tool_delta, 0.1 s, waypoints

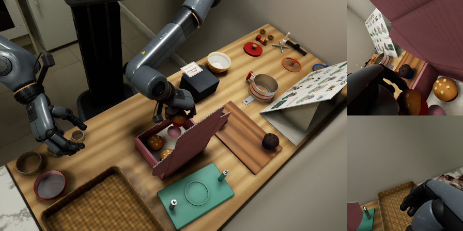R -163 581 310, 71 71 1, 1 0 -100, 40, tips 17 19 124, 26 75 125, 6 75 125, -13 40 67. L 111 693 473, 0 99 12, -97 3 -26, 29, tips 17 -15 123, 26 -78 125, 6 -43 69, -13 -41 61. Base. Camera 819, 11 82 56, 99 -13 0

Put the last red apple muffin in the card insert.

R501500500500500500499t500500500i500500501m500500500r500500501 L508503531501500500485t501497500i500503500m500500500r500500501 B500500500
